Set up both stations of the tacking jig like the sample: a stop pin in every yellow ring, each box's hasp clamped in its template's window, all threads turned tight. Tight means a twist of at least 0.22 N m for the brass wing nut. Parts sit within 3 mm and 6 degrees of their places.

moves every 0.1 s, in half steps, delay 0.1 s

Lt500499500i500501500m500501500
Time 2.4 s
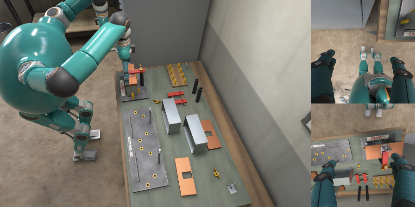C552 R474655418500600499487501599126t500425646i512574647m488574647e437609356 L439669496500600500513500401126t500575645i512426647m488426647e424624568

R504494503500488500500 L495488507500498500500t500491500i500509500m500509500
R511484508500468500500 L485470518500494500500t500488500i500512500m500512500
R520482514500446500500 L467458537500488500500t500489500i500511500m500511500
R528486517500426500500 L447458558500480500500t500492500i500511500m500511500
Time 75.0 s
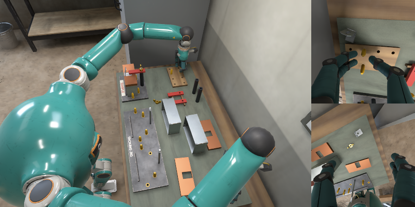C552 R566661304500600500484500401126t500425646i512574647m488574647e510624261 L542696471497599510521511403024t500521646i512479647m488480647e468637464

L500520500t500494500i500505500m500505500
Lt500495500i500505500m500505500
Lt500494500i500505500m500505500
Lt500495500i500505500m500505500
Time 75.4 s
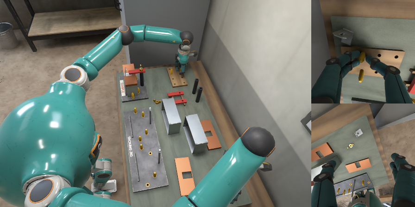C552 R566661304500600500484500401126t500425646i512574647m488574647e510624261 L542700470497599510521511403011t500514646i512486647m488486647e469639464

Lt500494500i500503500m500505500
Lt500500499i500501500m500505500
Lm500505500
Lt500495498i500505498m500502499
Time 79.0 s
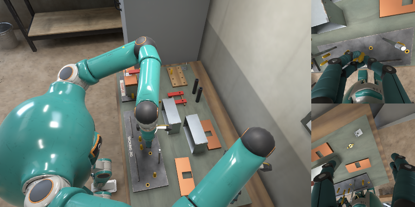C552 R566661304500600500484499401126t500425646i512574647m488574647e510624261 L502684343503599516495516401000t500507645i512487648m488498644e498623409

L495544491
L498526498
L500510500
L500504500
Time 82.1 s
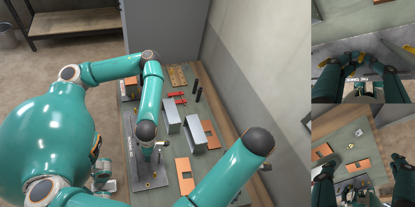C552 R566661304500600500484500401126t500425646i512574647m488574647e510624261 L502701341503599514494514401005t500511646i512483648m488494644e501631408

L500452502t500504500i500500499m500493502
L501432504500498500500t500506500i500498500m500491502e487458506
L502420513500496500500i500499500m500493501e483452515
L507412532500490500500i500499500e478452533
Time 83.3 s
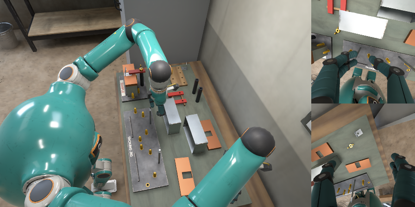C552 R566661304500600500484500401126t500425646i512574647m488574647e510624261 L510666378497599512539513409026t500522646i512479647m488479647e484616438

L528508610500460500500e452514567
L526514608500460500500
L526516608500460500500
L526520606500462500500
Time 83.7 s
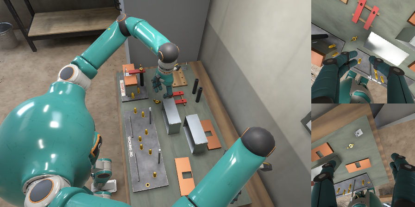C552 R566661304500600500484500401126t500425646i512574647m488574647e510624261 L516669405492599509567512427026t500522646i512479647m488479647e471620456

L526522606500462500500
L526526606500462500500
L525528606500462500500
L525532606500462500500e472514524
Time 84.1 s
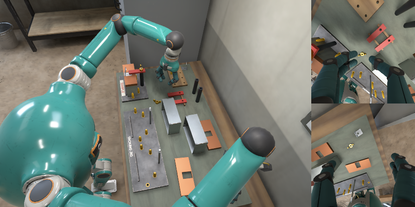C552 R566661304500600500484500401126t500425646i512574647m488574647e510624261 L521674428490599506585512449026t500522646i512479647m488479647e464625464

L525534604500462498500e477510518
L527536602500462498500
L525538602500462498500
L524542597500464498500
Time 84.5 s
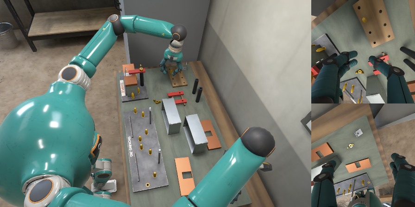C552 R566661304500600500484500401126t500425646i512574647m488574647e509624261 L527682451489599503596511475026t500522646i512479647m488479647e460628467

L521544589500468500500
L517540566500476500500
L511532542500484498500
L506518521
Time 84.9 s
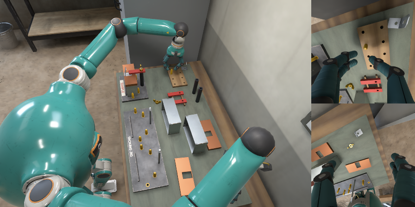C552 R566661304500600500484500401126t500425646i512574647m488574647e510624261 L530690465489599500599511493026t500522646i512479647m488479647e461632468

hold
L500500498
hold
L500502498
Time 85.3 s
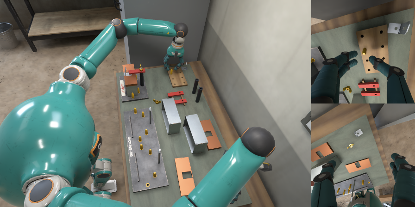C552 R566661304500600500484500401126t500425646i512574647m488574647e510624261 L530691467490599500599510495026t500522646i512479647m488479647e461633468

L502520498
L504538499t500495500i500505500m500505500
L502542498t500494500i500506500m500506500
L502534500t500494500i500506500m500506500
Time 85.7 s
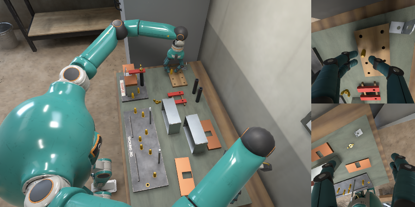C552 R566661304500600500484500401126t500425646i512574647m488574647e510624261 L531697467490599501599510495022t500520646i512481647m488481647e462634468

L500520500t500494500i500506500m500506500
Lt500494500i500506500m500506500
Lt500494500i500506500m500506500
Lt500494500i500506500m500506500
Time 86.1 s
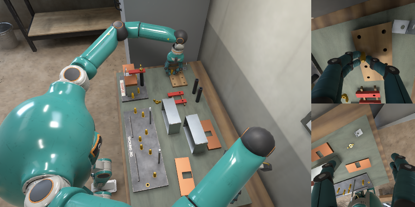C552 R566661304500600500484500401126t500425646i512574647m488574647e510624261 L531700467490599501599510495007t500512646i512488648m488489647e462636468

Lt500499499i500501499m500506499
Lt500497499i500505498m500502499
Lt500493496i500509496m500504497
Lt500488495i500512496m500506497
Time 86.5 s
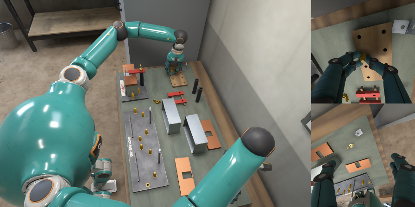C552 R566661304500600500484500401126t500425646i512574647m488574647e510624261 L531700467490599501599510495003t500511646i512488648m488494646e462636468

Lt500488494i500512495m500506497
L500496500t500493497i500510496m500502499
L500478500t500497499i500509497m500498501
L498458498
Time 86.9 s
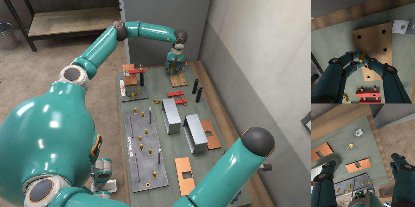C552 R566661304500600500484500401126t500425646i512574647m488574647e510624261 L531700467489599501599511495000t500509645i512488648m488498644e462636468

L496456485500504500500
L492462466502510502500e497478495
L486462437502518502500
L483458412500526500500
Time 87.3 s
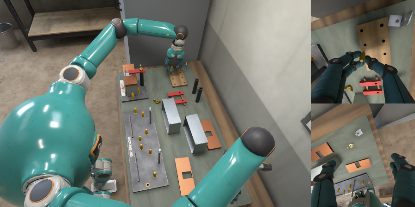C552 R566661304500600499484499401126t500425646i512574647m488574647e510624261 L529689459489599502599511487000t500510645i512488648m488496645e461631467

L479456397500530500500
L478458393502530502500
L478464391502532502500
L478466389500532502500e524480478
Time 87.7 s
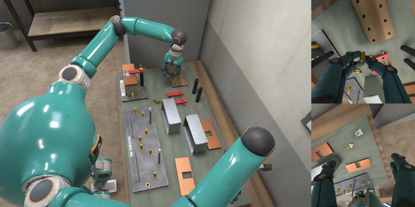C552 R566661304500600500484500401126t500425646i512574647m488574647e510624261 L525681439489599505594512468000t500510645i512488648m488496645e462628466

L477466386500532502500e529478473
L476468388500532502500t500495498i500509496e534478467
L476472388500532502500t500496498e539478460
L477474386500532500500
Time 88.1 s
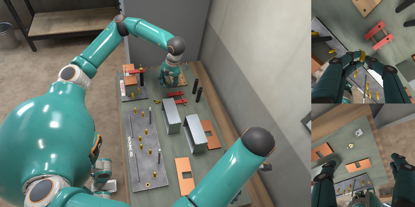C552 R566661304500600500484499401126t500425646i512574647m488574647e510624261 L521674415490599508584512446000t500510645i512488648m488496645e468624460

L477476386500532500500i500508497
L477476386500532502500t500495498
L477478386500532502500
L478480383500534500500
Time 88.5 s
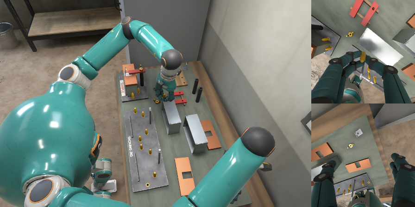C552 R566661304500600499484499401126t500425646i512574647m488574647e510624261 L516669390492599511568513428001t500510645i512489647m488496645e479619448

L475484384500534500500e543478416
L477488386500532500500e538478411
L477492384500532500500e537486405
L477494384500532500500e531490402
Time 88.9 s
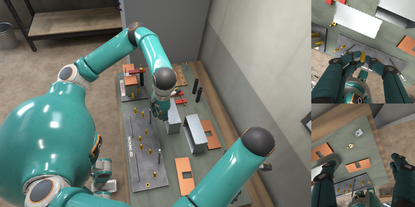C552 R566661304500600500484499401126t500425646i512574647m488574647e510624261 L510666361495599514545514412001t500510645i512489647m488496645e490614425

L475500384500534500500e525494399
L475506384500534500500e520500396
L477514384500532500500e512502393
L477524386500532500500
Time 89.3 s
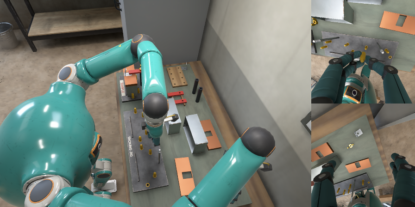C552 R566661304500600499484499401126t500425646i512574647m488574647e510624261 L505667336499599515522515404001t500510645i512489647m488496645e495614401

L478536391498530500500
L479552397498528500500t500494498i500509497
L484572416500524500500t500495498i500508497
L485584433500520500500t500494498i500509496m500501500
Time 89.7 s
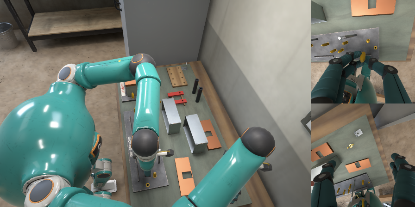C552 R566661304500600500484499401126t500425646i512574647m488574647e510624261 L501676316502599516503516401000t500510645i512488648m488496645e495618384

L491580458498512500500t500493497i500511495m500502499
L495566481498506500500t500492497
L499542494t500490496i500512495m500503499
L500522498t500494497i500509496m500499500
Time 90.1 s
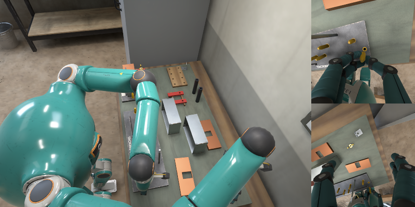C552 R566661304500600500484500401126t500425646i512574647m488574647e510624261 L500692308503599516495516401000t500509645i512488647m488497644e496627374

L500508500t500497499i500508497m500498501
hold
hold
hold
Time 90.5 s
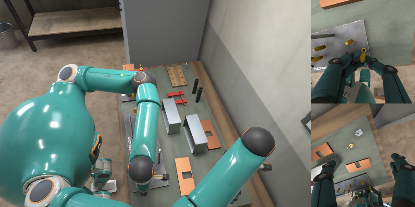C552 R566661304500600500484500401126t500425646i512574647m488574647e510624261 L500694308503599515495515401001t500510646i512488647m488496645e496629374

hold
L500502500498500500500
L500506502496500501500
L501510504494500501500
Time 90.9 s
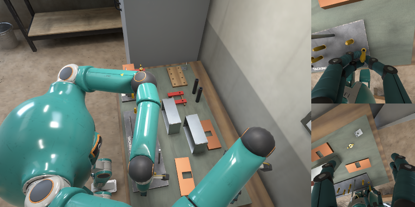C552 R566661304500600500484500401126t500425646i512574647m488574647e510624261 L500694308503599514495514401001t500510646i512488647m488496645e497629375

L501510504494500501500
L499510504494500501500
L500508502493500503500
L500506502
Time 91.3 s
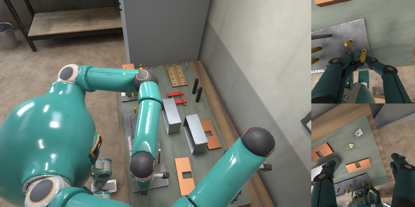C552 R566661304500600500484500401126t500425646i512574647m488574647e510624261 L500697309502600509494509401001t500510646i512488647m488496645e498631379

L502504502498500502500
L502504500498500500500
L500506500
L500510500
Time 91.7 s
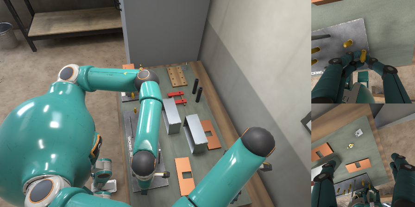C552 R566661304500600500484500401126t500425646i512574647m488574647e510624261 L500698309501600508494508400001t500510646i512488647m488496645e499631379

L500512500
L500512500
L500500500t500494497i500509496m500501499
Lt500493497i500510496
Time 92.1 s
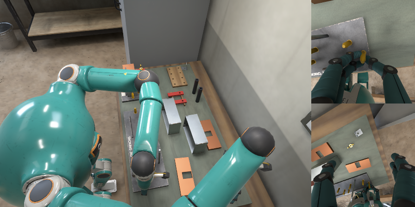C552 R566661304500600500484500401126t500425646i512574647m488574647e510624261 L500699309501600507494508400000t500510646i512489647m488496645e499632379

hold
hold
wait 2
L500490500t500495498i500509497m500499501
L500482500t500496498i500508497m500498501
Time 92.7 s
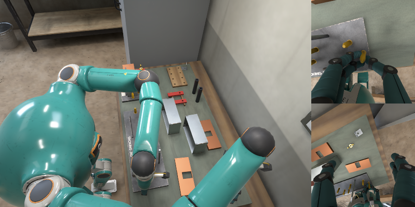C552 R566661304500600500484500401126t500425646i512574647m488574647e510624261 L500698309501600508494508400000t500510645i512489647m488497644e499632379

L500478500
L498482502
L498488502
hold
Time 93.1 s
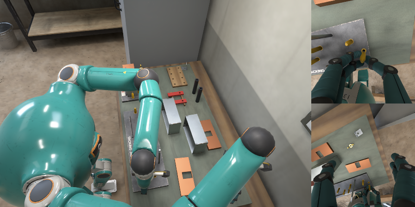C552 R566661304500600500484500401126t500425646i512574647m488574647e510624261 L500695309501600507494507400001t500510645i512489647m488496645e498630380

hold
hold
L500504500
L500508498
L500510498
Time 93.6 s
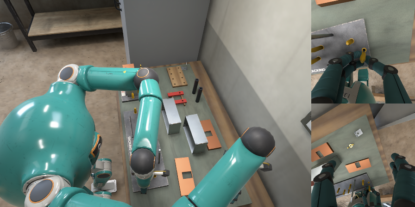C552 R566661304500600500484500401126t500425646i512574647m488574647e510624261 L500694309501600507494508400001t500510645i512489647m488495645e498630380

L500508500
L500506502
L500506500
L500506500
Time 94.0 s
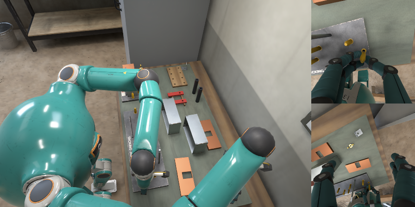C552 R566661304500600500484500401126t500425646i512574647m488574647e510624261 L500696309501600508494508400001t500510645i512489647m488495645e499631380

L500506500
L500506500
L500508500
L500508500
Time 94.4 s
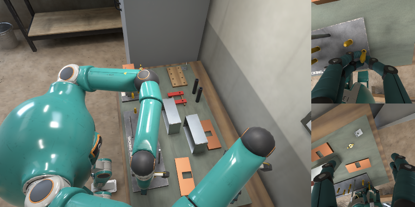C552 R566661304500600500484500401126t500425646i512574647m488574647e510624261 L500697309501600508494508400001t500510645i512489647m488495645e499631380

L500506500
L500506500
L500508500
L500508500
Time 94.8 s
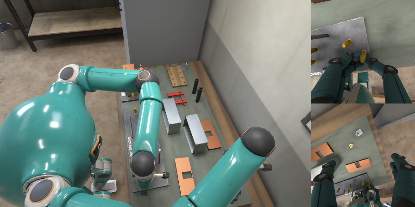C552 R566661304500600500484500401126t500425646i512574647m488574647e510624261 L500699309501600507494508400001t500510645i512489647m488495645e499632379

L500506500
L500506500
L500506500
L500506500
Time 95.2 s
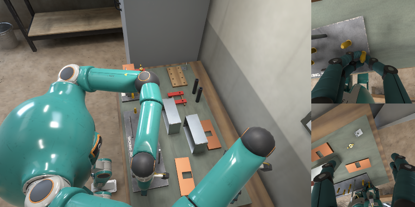C552 R566661304500600500484500401126t500425646i512574647m488574647e510624261 L500701309501600507494508400001t500510645i512489647m488495645e499633379

L500508500
hold
L500500500
Lt500494498i500509496m500501499
hold
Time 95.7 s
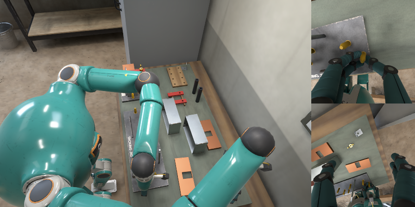C552 R566661304500600500484500401126t500425646i512574647m488574647e510624261 L500701309501600507494508400001t500510645i512489647m488495645e499634379

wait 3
Li500509497
L500502500t500497499i500504499
Lt500501500i500499500
Lt500502500i500499500m500498500
L500500500t500503500i500497500m500496500
L500496500t500504500i500497499m500495500
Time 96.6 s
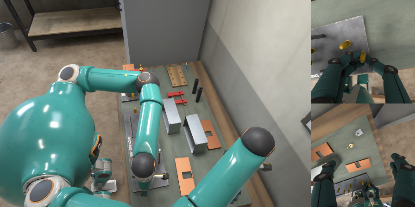C552 R566661304500600500484500401126t500425646i512574647m488574647e510624261 L500701309501600507494508400002t500511645i512487647m488496644e499634379

L500490500t500508500i500494499m500491501
L500472500t500506500i500497500m500491502
L500452500i500498500m500492502
L502432502t500509500i500492500m500487501
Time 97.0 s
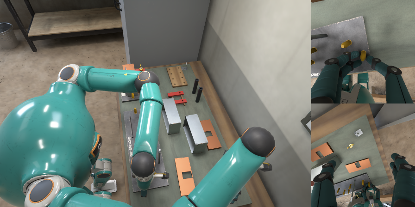C552 R566661304500600500484500401126t500425646i512574647m488574647e510624261 L500697309501600508494508400016t500518645i512482647m488487645e499631380

L505418507502498500500m500489501
L511406520500496500500
L517402533500492500500
L527412555500488500500
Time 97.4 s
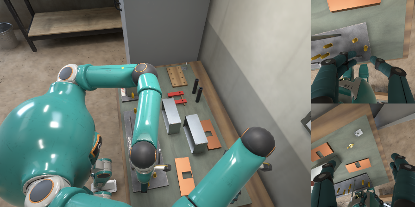C552 R566661304500600500484500401126t500425646i512574647m488574647e510624261 L501681311501600508496508400033t500526645i512476646m488476646e497624382

L536430573500484502500
L544450587500480502500
L547466593500480500500
L548480600498478500500
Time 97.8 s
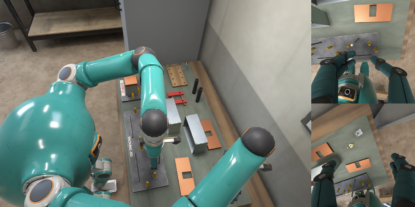C552 R566661304500600500484500401126t500425646i512574647m488574647e510624261 L509665328500600507510507401034t500526645i512475646m488475646e496616400

L548488600498478500500
L550494602500478500500e488502581
L550498600500478500500e483500578
L550502600500478500500
